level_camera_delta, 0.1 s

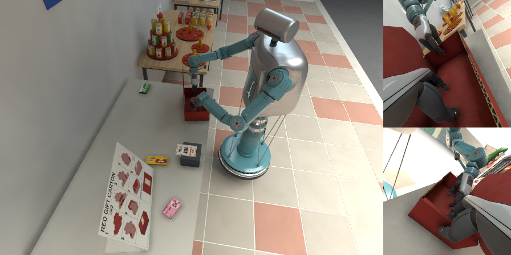R 60 1075 1319, -1 100 -1, -2 -1 -100, 0, tips 16 35 124, 17 55 123, 7 46 61. L 63 1116 1161, -1 100 0, 47 1 -88, 31, tips 15 -17 124, 15 -82 125, 6 -44 73. Base. Camera 1912, 3 75 66, 100 -4 0

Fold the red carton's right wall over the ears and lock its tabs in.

R501517501501500499499t500511497i501494498m500499501 L503519496500500499511t500509501i499497501m500500499 B500500500
